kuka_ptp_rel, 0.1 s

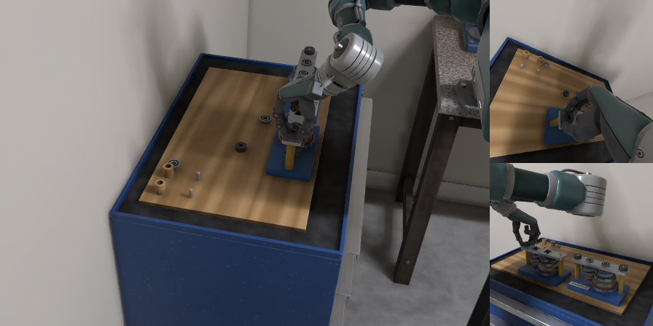R joints 75 33 -93 131 41 -110 119, 422 -46 127, 1 0 -100, 90 -44 1, 19, tips 15 29 125, 24 62 125, 6 63 125, -10 43 56, -22 42 51. Torso joints 862. Base. Camera 334 950 831, 14 -77 -62, -98 -21 3

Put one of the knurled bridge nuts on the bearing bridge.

PTP_REL {A1 0.55, A2 0.23, A3 -1.02, A4 0.40, A5 -0.59, A6 1.00, A7 -0.38}
GRIP(3.9)
SET_thumb({thumb_x -1.3, thumb_y -5.0, thumb_z 1.2})
SET_index({index_x 0.5, index_y 2.1, index_z 0.8})
SET_middle({middle_x -0.9, middle_y 1.8, middle_z 1.0})
